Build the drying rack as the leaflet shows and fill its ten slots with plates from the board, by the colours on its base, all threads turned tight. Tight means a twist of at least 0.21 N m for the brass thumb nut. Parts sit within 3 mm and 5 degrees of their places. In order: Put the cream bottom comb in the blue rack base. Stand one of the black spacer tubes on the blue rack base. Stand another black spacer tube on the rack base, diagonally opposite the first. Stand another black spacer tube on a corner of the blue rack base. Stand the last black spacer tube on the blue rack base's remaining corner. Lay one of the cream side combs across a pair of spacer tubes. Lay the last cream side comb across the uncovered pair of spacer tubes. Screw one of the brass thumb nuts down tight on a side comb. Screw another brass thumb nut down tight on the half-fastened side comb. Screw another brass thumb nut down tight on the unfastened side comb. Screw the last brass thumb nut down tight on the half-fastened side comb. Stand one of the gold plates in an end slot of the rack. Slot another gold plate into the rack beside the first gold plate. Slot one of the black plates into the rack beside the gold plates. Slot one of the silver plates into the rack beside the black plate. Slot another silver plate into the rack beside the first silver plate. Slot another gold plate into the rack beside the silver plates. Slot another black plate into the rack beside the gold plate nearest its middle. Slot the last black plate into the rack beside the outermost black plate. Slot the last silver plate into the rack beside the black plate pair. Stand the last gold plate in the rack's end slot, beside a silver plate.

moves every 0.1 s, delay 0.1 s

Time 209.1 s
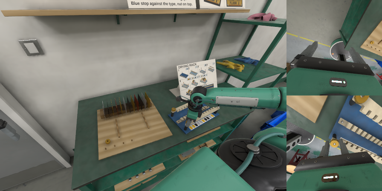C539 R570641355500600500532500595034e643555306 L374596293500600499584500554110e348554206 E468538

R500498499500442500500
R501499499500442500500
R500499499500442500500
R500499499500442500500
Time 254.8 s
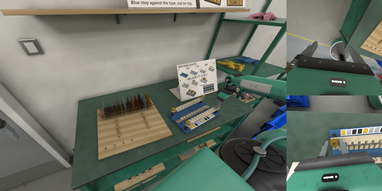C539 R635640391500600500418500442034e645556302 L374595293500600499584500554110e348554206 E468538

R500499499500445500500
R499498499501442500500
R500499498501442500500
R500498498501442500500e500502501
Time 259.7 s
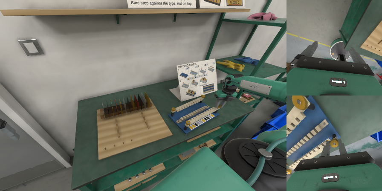C539 R635640391500600500599500485027e645557302 L374596293500600499584500554110e347554206 E468538

R499498499500559500500e500501500
R499498499500558501500
R499498499499558501500
R499498499499557500500
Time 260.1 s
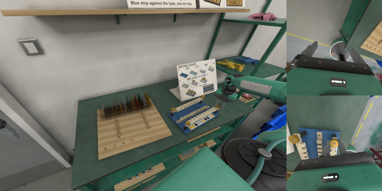C539 R635641391500600500563500423027e645558302 L374596293500600499584500554110e347554206 E468538

R499498499500558500500e500501500
R499498499500558500500
R499498499500558500500
R499498499500558501500
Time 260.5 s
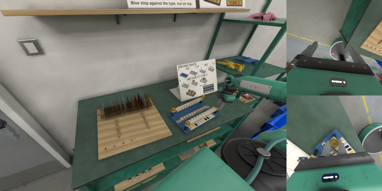C539 R635641391500600500475500403027e645557302 L374596293500600499584500554110e347554206 E468538

R499498499499558501500
R499498499499554501510e499501503
R499498499500535500507
R500499498500514500500
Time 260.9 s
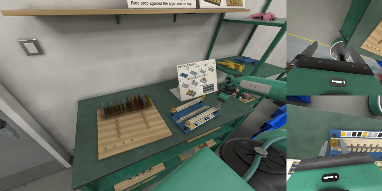C539 R635640391500600500418500442034e645556302 L374596293500600499584500554110e348554206 E468538

hold
R501499498500496500500
R500499499500477500500
R500498499500456500500e500504500
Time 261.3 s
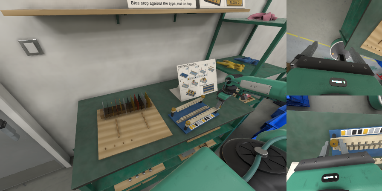C539 R635641391500600500425500434034e645556302 L374596293500600499584500554110e348554206 E468538

R499498499501444500500
R500498499501442500500
R500499498501442500500
R500499499501442500500
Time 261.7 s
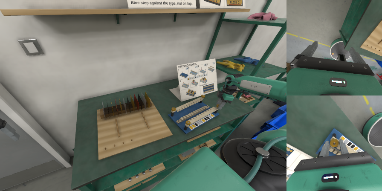C539 R635640391500600500485500401034e645557302 L374596293500600499584500554110e348554206 E468538

R500499499501442499500e500503501
R499499499501442499500
R499498499501442500500
R500498498500442500500
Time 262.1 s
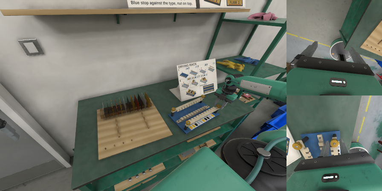C539 R635640391500600500571500430034e645557302 L374596293500600499584500554110e348554206 E468538

R500498498500442500500e500503501
R500499499501442500500
R500499500501442500500
R500499499501442500500
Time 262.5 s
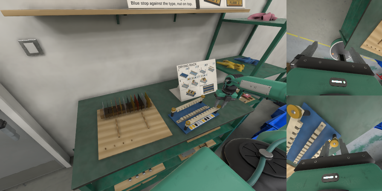C539 R636641391500600500600500506034e645558302 L374596293500600499584500554110e348554206 E468538

R499498499501442500500
R499498498501442500500e500502501
R500499498501442500500
R500499499501442500500
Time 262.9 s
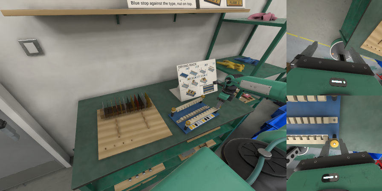C539 R635641391500600500563500578034e645558302 L374596293500600499584500554110e348554206 E468538

R500498499501442500500e500503501
R499498499500442500500
R500499499501442500500
R500499499501442499500
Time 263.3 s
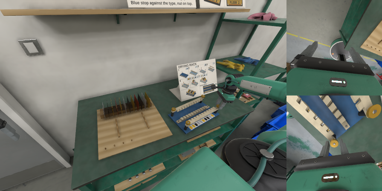C539 R635640391499600500485500599034e645558302 L374596293500600499584500554110e348554206 E468538

R500498499501442499500e500502501
R499498499500442500500
R499499499500443500500
R500499498500446500500
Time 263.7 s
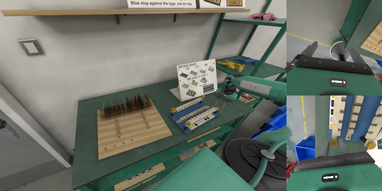C539 R635641391500600500417500556034e645558302 L374596293500600499584500554110e348554206 E468538

R500499498501465500500
R500498499501486500500
hold
R499498499500500500481
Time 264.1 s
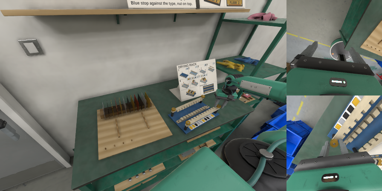C539 R635641391500600500404500527034e645558302 L374596293500600499584500554110e348554206 E468538

hold
hold
R499499499
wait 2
R499499499500522500500e500504501
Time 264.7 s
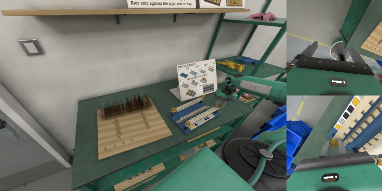C539 R635641391500600500404500527027e645558302 L374596293500600499584500554110e348554206 E468538

R499499499500544500500
R499499499499554500500
R499499499499554500500
R499499499500554500500
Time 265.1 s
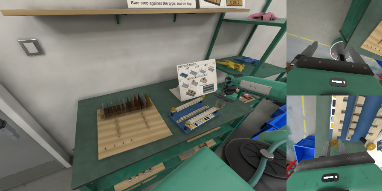C539 R635640391500600500442500582027e645558302 L374596293500600499584500554110e348554206 E468538

R499499499500555500500e500501500
R499499499500555501500
R499499499500554501500
R499499499500554500500
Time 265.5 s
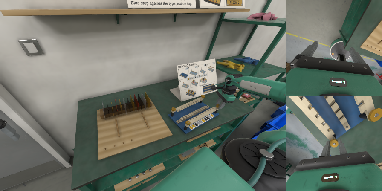C539 R635641391500600500507500600027e645558302 L374596293500600499584500554110e347554206 E468538

R499499499500554500500e500502501
R499499499499554500500
R499499499499554501500
R499499499500554501500
